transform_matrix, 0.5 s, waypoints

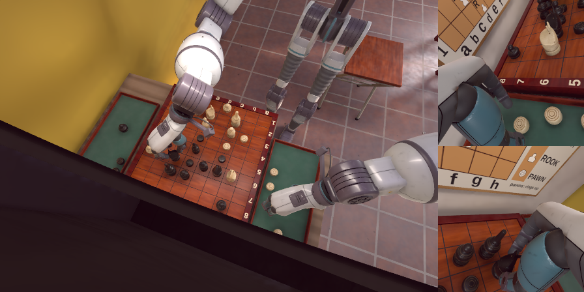R 769 -242 100, 0 1 -100, 85 -53 0, 14, tips 21 34 153, 23 82 155, 9 54 83. L 723 137 54, 1 -1 -100, -79 62 -2, 28, tips 21 -24 153, 22 -91 155, 9 -54 92. Base. Camera 890 30 754, -31 -21 -93, -53 85 -1
right matrix: 0.533 0.846 0.003 0.769 0.846 -0.533 0.009 -0.242 0.009 -0.002 -1.000 0.100; gripper: 0.014; thumb: 0.021 0.034 0.153; index: 0.023 0.082 0.155; middle: 0.009 0.054 0.083
left matrix: -0.615 -0.788 0.009 0.723 -0.788 0.615 -0.014 0.137 0.005 -0.015 -1.000 0.054; gripper: 0.028; thumb: 0.021 -0.024 0.153; index: 0.022 -0.091 0.155; middle: 0.009 -0.054 0.092
base: 0.000 0.000 0.000

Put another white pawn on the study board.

right matrix: 0.523 0.853 0.002 0.767 0.853 -0.523 0.005 -0.241 0.005 -0.001 -1.000 0.089; gripper: 0.000; thumb: 0.021 0.039 0.152; index: 0.023 0.079 0.154
left matrix: -0.605 -0.796 -0.003 0.723 -0.796 0.605 -0.004 0.137 0.005 0.000 -1.000 0.041; gripper: 0.022; thumb: 0.021 -0.029 0.153; index: 0.022 -0.086 0.155
